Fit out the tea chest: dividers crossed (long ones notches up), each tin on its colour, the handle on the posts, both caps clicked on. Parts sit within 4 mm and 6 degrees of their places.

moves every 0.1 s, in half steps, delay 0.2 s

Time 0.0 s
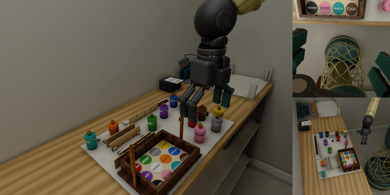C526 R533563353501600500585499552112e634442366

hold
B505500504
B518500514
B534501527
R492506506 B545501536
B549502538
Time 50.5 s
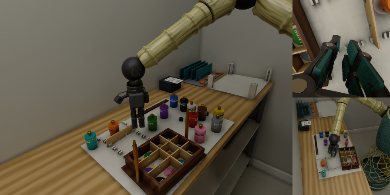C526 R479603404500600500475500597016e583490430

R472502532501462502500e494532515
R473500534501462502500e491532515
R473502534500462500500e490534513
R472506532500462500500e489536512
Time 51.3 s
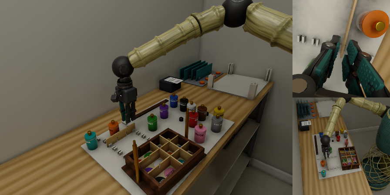C526 R468606417500600499429500570016e579505436

R500508500
hold
hold
hold
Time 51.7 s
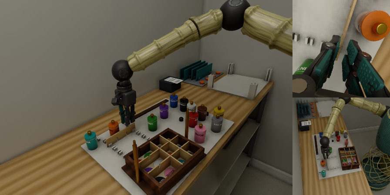C526 R468609418500600500428500569016e578507436

hold
R500514500
R500530497
R499540498
R500538500e491524505
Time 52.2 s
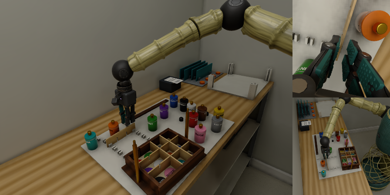C526 R468610418500600500428500569016e578507436

R502524499
R502510499
R500500500
R500500500500500500484
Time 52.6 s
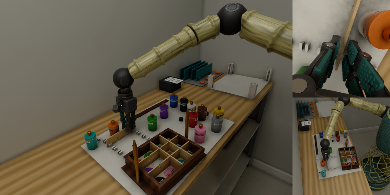C526 R468618417500600500428500569016e576511437

hold
R500500500
hold
hold
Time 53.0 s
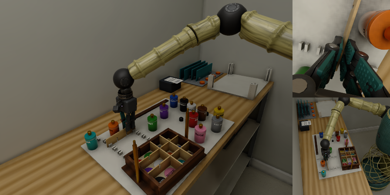C526 R468618418500600500428500569003e576511437

R504500505
R510500510
R514498514
R515498516
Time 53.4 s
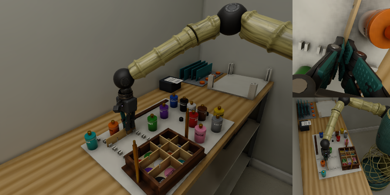C526 R468618418500600500428500569003e577511437

R510500510
R504500505
R501500502
R500500500500500500510
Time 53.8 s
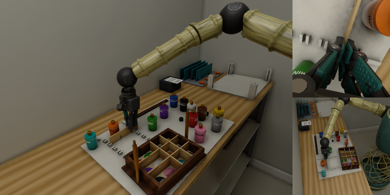C526 R471618421500600500428500569003e579510439

hold
hold
hold
hold
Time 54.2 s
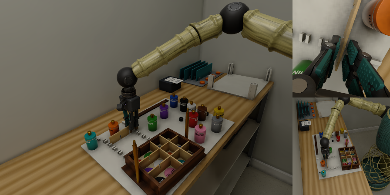C526 R471618421500600500428500569016e579510439

R494500492
R487500487
R484500482
R485498484
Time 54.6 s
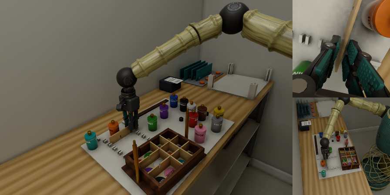C526 R470618420500600500428500569016e578510438

R493498491
hold
hold
hold
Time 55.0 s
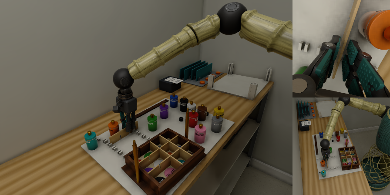C526 R468618418500600500428500569016e576510436

hold
hold
hold
hold
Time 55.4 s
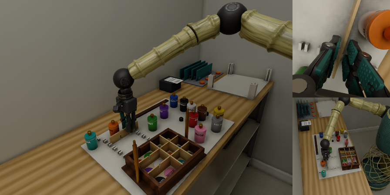C526 R468618418500600500428500569016e576510437

hold
hold
R499500498
R498502497500500500484e498508501
hold
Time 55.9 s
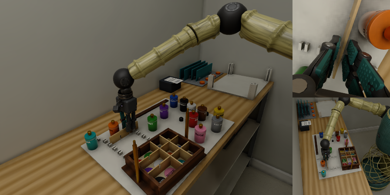C526 R468618418500600500428500569016e576510436

R500500500
hold
R500496500
R500482500
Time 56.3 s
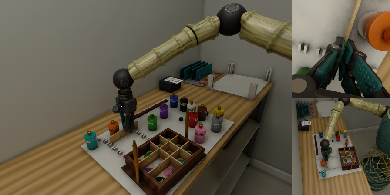C526 R468618417500600500428500569003e576511437

R500464497
R504446492500506500500
R509438485500512500500e515460493
R514440476500522500500e517458492
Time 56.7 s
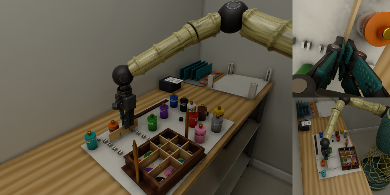C526 R468611417499600500429500570003e577507436

R518454468499532498500e513458487
R522468460499538498500e509456483
R524480453499540498500e508458481
R529488449500538500500e507458479
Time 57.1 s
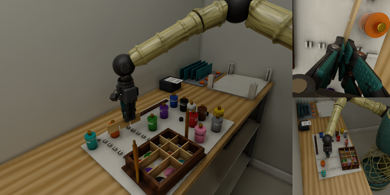C526 R471601410500600500446500584003e581497433

R529492449500538500500e504462479
R527494448499538498500
R527496448499538498500
R527496448499538498500
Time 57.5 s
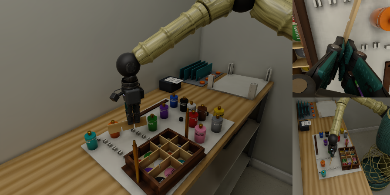C526 R477599401499600500468499595003e582490430

R529496449499538498500e502464473
R529494449500538500500e503464472
R527496448500540500500
R527496448499538498500
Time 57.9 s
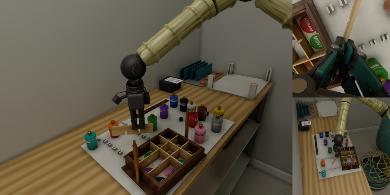C526 R484598389500600500500500600003e582480422

R527496448497538500500
R529496449498538501500
R529494449500538500500e499462457
R527494448499538498500
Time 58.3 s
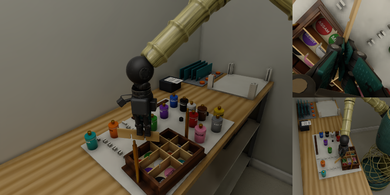C526 R490598377499600500529500596003e582471413

R527496448499540498500
R529496449500540500500
R529496449500538500500e499464447
R527504450499536498500e494472451
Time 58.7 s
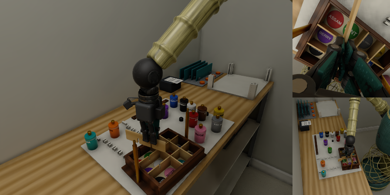C526 R496597367500600500556500583003e582462401

R522514457499536498500e489478450
R515526470500524500500
R506530485
R503522498
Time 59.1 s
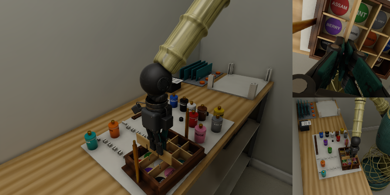C526 R500599358500600501574500568003e579457391

hold
hold
R500498497500500500500
hold
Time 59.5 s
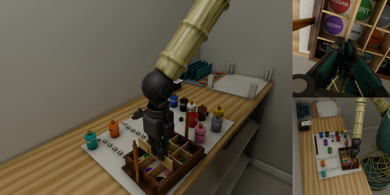C526 R501602357500600500574500567003e578458390

hold
hold
R498502501
R498506501
R498510501
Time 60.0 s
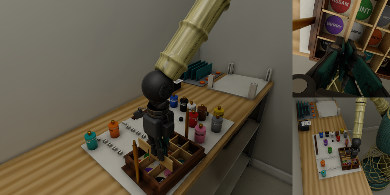C526 R501602357500600500574500567003e578458390

R500510500
R500510500
R500510500
R500510500
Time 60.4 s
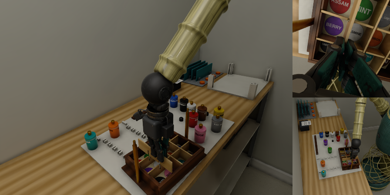C526 R500604357500600500574500567003e577459390

R500510500
R500510500
R500510500
R500510500
